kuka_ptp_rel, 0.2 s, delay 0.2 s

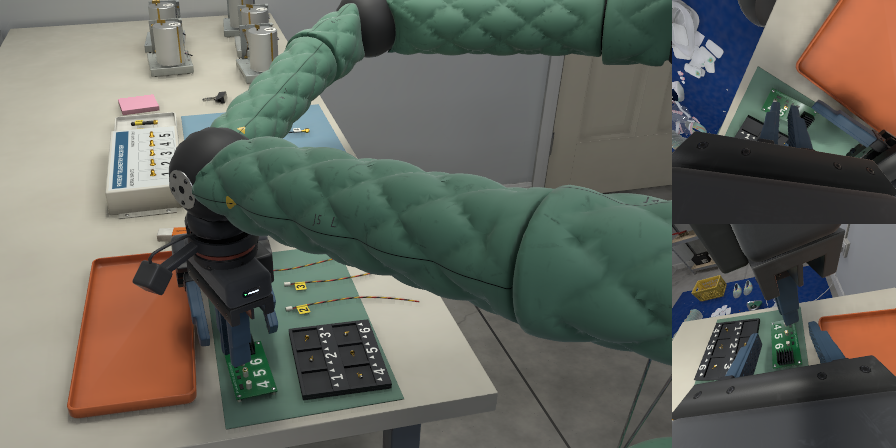R joints 86 42 -96 91 -38 43 -71, 857 -64 51, 1 88 -48, 100 -1 1, 66. L joints 97 21 -101 83 97 -82 74, 868 -24 56, -1 0 -100, 23 -97 -1, 13. Torso joints 532. Camera 959 600 571, -27 -82 -50, -95 32 0

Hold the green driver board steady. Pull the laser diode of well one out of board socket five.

R: PTP_REL {A1 -0.15, A2 -0.01, A3 0.06, A4 -0.14, A5 0.02, A6 0.08, A7 -0.15}
L: PTP_REL {A1 -0.13, A2 -0.08, A3 -0.02, A4 -0.09, A5 -0.08, A6 0.06, A7 0.01}
